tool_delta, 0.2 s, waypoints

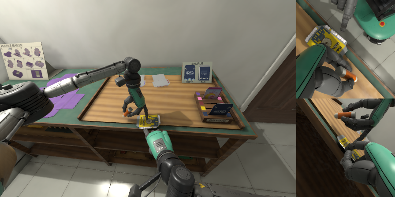R -7 440 204, -1 91 41, -35 -38 86, 0, tips 33 78 95, 29 110 121, 6 40 64, -10 37 59, -22 37 55. L -124 379 328, -63 77 -4, -74 -59 33, 12, tips 16 -32 124, 21 -59 127, 4 -58 126, -13 -141 102, -20 -37 55. Base. Head 18 29. Camera 1204, -5 67 74, 100 7 0

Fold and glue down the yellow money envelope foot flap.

R496493516500501499500t500501499i500499500m500500501r500500500l500500500 L500498503497501500488t501489497i499508497m500505498r497500500l500501501 B500500500 E497500
